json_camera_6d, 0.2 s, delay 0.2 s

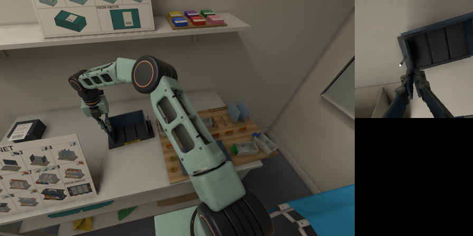R -358 52 778, 0 68 73, 95 -23 22, 5. Base. Head -12 47. Camera 740, 0 -68 -73
{"arm": {"position": [-0.358, 0.052, 0.778], "rotation": [-0.316, -0.693, 0.648, 0.949, -0.228, 0.218], "gripper": 0.005}, "base": [0.000, 0.000, 0.000], "head": [-0.211, 0.824]}

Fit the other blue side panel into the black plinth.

{"arm": {"position": [-0.359, 0.050, 0.785], "rotation": [-0.324, -0.696, 0.640, 0.946, -0.236, 0.222], "gripper": 0.000}, "base": [0.000, 0.000, 0.000], "head": [-0.212, 0.824]}
